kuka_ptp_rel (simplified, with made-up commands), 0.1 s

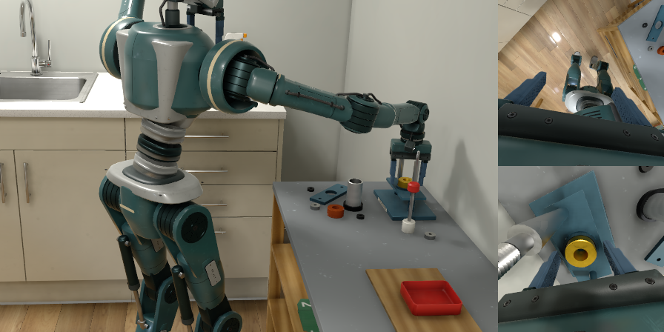R joints 68 47 -74 53 -102 81 -34, 557 -434 906, 0 0 -100, -64 77 0, 72. L joints 131 41 -82 122 -45 100 -92, 259 126 1270, 0 0 -100, 0 -100 0, 110. Torso joints 471. Base. Camera -1093 -1340 1626, 68 64 -36, 69 -72 4

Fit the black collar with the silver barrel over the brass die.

R: PTP_REL {A1 0.27, A2 0.19, A3 0.05, A4 0.35, A5 0.02, A6 0.36, A7 0.14}
